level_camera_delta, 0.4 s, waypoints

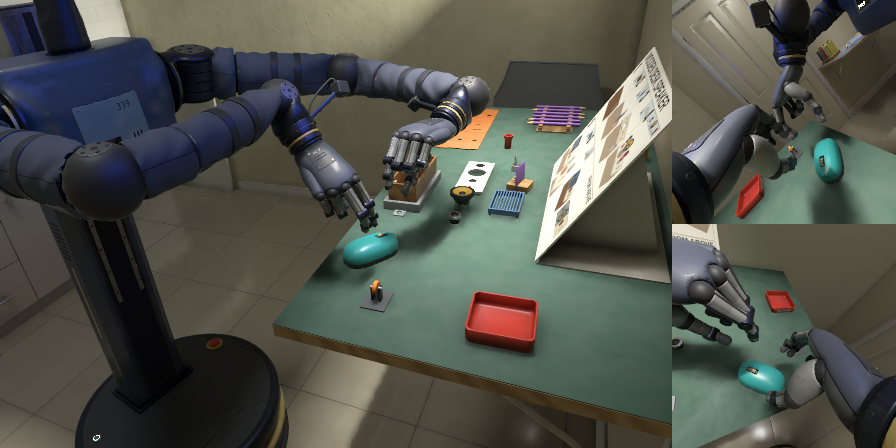R -3 394 743, 25 95 17, 46 3 -89, 66, tips 15 6 124, 24 87 125, 6 88 125, -10 40 67, -21 39 60. L 73 365 776, -37 83 -41, 62 56 55, 18, tips 15 -23 124, 15 -70 125, 6 -44 74, -10 -40 66, -21 -39 60. Camera 491, -5 49 87, 100 9 0

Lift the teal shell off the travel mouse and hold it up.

R509516510498497497501t500500500i500500500m500500500r500500500l500500500 L493526510508528499499t500500500i499500500m500500500r500500500l500500500
